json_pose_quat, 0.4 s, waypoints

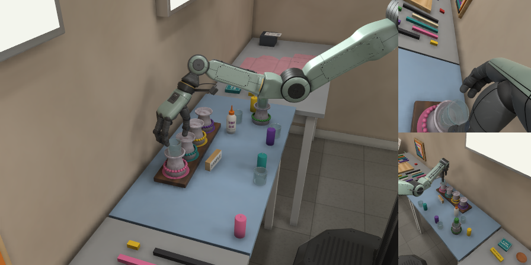R 725 379 993, 1 0 -100, 41 91 0, 67, tips 20 13 149, 31 99 150, 9 100 150, -13 49 79. Base. Camera 151 1353 1699, 38 -77 -52, -90 -44 -1
{"arm": {"position": [0.725, 0.379, 0.993], "rotation": [0.002, 0.208, 0.978, 0.001], "gripper": 0.067, "thumb": [0.020, 0.013, 0.149], "index": [0.031, 0.099, 0.150], "middle": [0.009, 0.100, 0.150], "ring": [-0.013, 0.049, 0.079]}, "base": [0.000, 0.000, 0.000]}

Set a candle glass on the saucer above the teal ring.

{"arm": {"position": [0.665, 0.360, 1.020], "rotation": [-0.001, 0.228, 0.974, -0.003]}}
